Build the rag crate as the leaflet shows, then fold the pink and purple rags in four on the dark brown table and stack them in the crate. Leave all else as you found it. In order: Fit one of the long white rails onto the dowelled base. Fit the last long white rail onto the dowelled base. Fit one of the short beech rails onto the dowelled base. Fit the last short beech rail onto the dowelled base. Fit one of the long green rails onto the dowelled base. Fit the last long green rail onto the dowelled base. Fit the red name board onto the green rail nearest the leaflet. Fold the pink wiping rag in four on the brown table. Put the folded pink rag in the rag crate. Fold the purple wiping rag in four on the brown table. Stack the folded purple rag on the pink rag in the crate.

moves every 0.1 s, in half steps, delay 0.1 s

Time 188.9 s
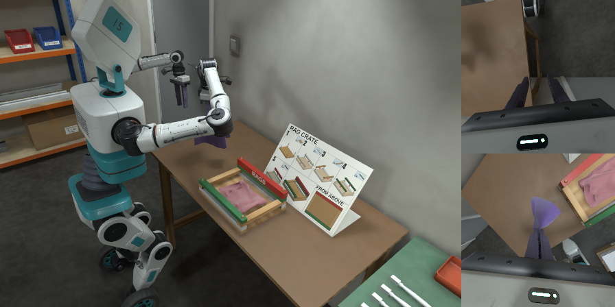C534 R488674576502599512485512402004e503633497 L444698660508599489432514572050e365650666

R568492424499532498500e493496422
R568498424500530500500e493512427
R568504424500530500500e492516432
R568506424500530500500e489516436
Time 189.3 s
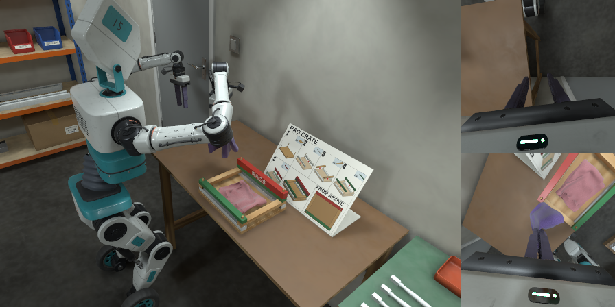C534 R502672559505599511462513408004e501632479 L444698660508599489432514572050e365650666

R568510424500530500500
R568514424499530498500
R567518425499530498500
R568522426500530500500
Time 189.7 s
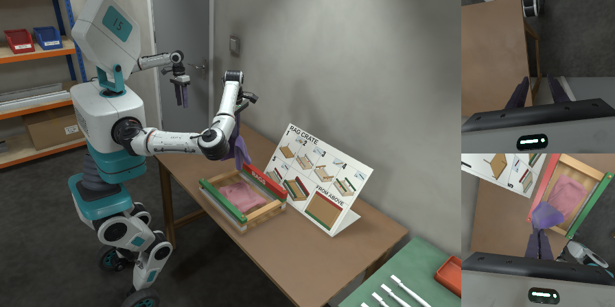C534 R519674540508599510440513421004e498636466 L444698660508599489432514572050e365650666

R567526429500530500500
R562530434499524498500
R554528440499516498500
R533518465499508498500
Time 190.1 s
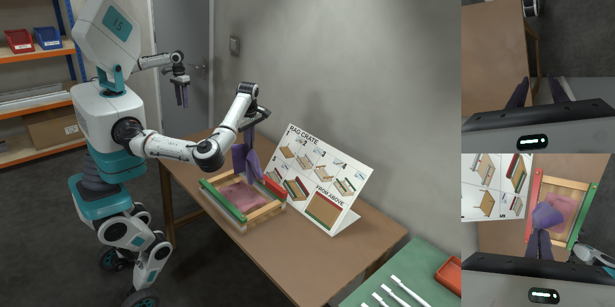C534 R533680525510599509425513436004e495641457 L444698660508599489432514572050e365650666

R511506487
hold
hold
hold
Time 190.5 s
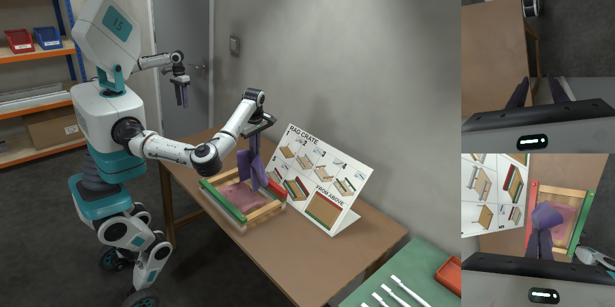C534 R538682520511599508422513438004e494642454 L444698660508599489432514572050e365650666

hold
hold
hold
hold
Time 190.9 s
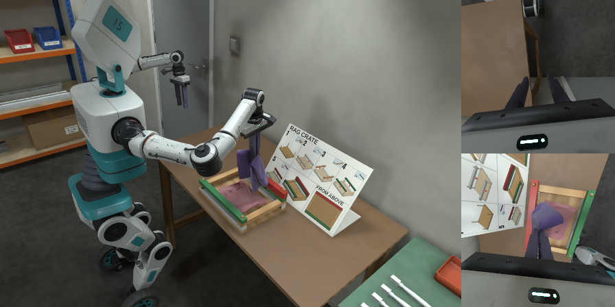C534 R538682520511599508423514438004e494642454 L444698660508599489432514572050e365650666

hold
hold
hold
hold
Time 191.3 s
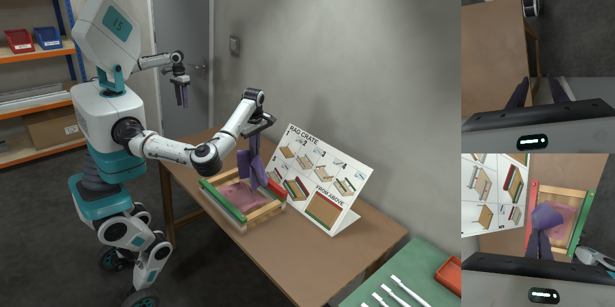C534 R538682520511599508423514438004e494642454 L444698660508599489432514572050e365650666

hold
hold
hold
hold
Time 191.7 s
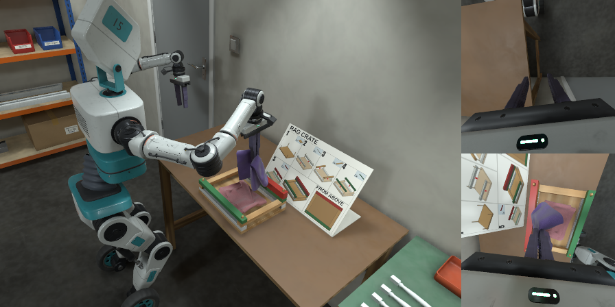C534 R538682520511599508423514438004e494642454 L444698660508599489432514572050e365650666

hold
hold
hold
hold
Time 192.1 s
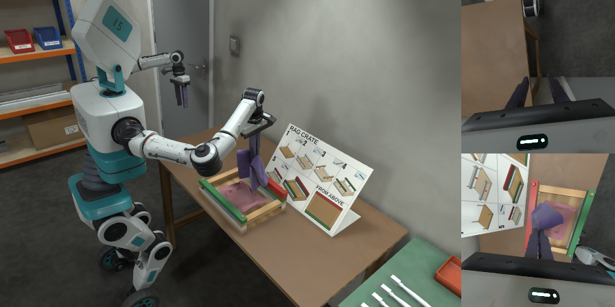C534 R538682520511599508423514438004e494642454 L444698660508599489432514572050e365650666

hold
hold
hold
hold
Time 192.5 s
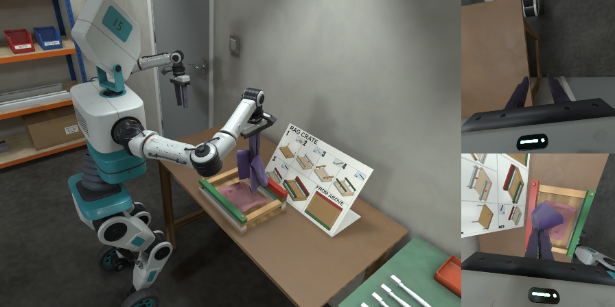C534 R538682520511599508423514438004e494642454 L444698660508599489432514572050e365650666

hold
hold
hold
hold
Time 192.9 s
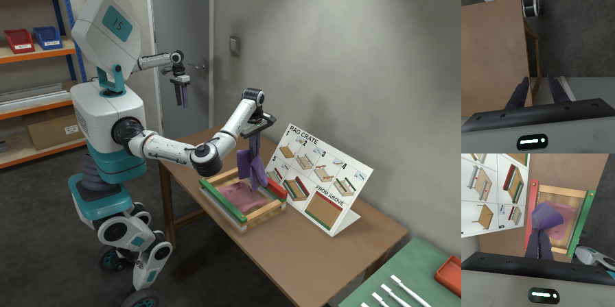C534 R538682520511599508423514438004e494642454 L444698660508599489432514572050e365650666

R496500497
R476500481499502503500
R454500463498502505500
R441502452497500506500
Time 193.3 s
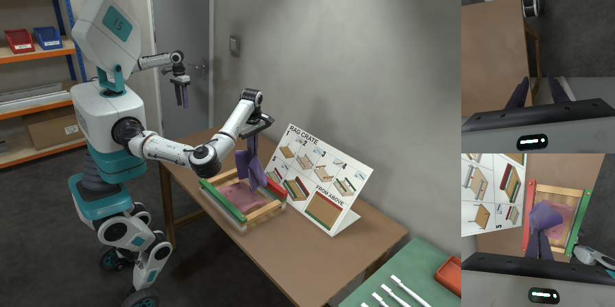C534 R534682517510599507422512439004e493643453 L444698660508599489432514572050e365650666

R438506451493500508500
R439512453491500509500
R442518454492500511500
R453534461491500514500
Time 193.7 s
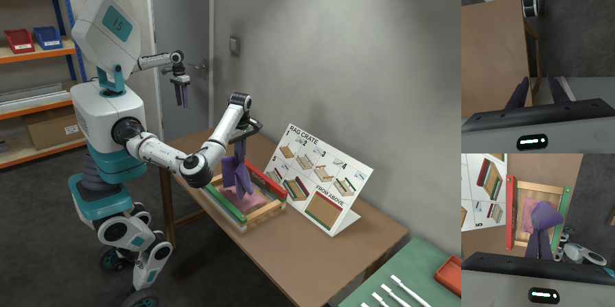C534 R521684507505600503422506438004e487646444 L444698660508599489432514572050e365650666

R468550474490500514500
R494556497490500512500
R516552514495500507500
R528548524496500505500e520496526
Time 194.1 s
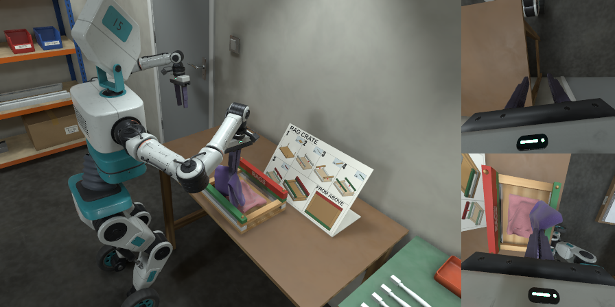C534 R516694503496600497422495438004e485648441 L444698660508599489432514572050e365650666

R531546525497500504500e521492527
R534544527499500503500e522496529
R534542527499500503500
R534542527498500501500
